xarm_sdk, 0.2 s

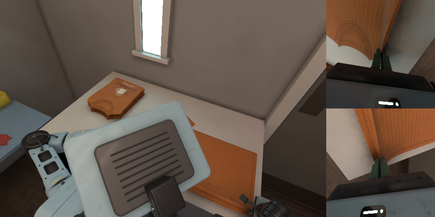R 404 -330 43, 32 0 -95, 95 1 32, 4. L 403 292 43, 32 -1 -95, -95 1 -32, 4. Base. Camera 14 -27 887, 67 26 -70, 41 -91 5
right.set_servo_cartesian([404.3, -330.5, 43.4, 161.1, -0.1, 90.4])
right.set_gripper_position(29)
left.set_servo_cartesian([403.0, 292.1, 43.3, -161.4, -0.5, -90.6])
left.set_gripper_position(32)
base.move(0.0, 0.0, 0.0)

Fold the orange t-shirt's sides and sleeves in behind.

right.set_servo_cartesian([395.0, -331.1, 36.4, 160.4, -0.2, 89.9])
right.set_gripper_position(13)
left.set_servo_cartesian([395.1, 291.8, 35.3, -161.0, -0.8, -90.6])
left.set_gripper_position(16)
base.move(0.0, -0.1, 0.0)
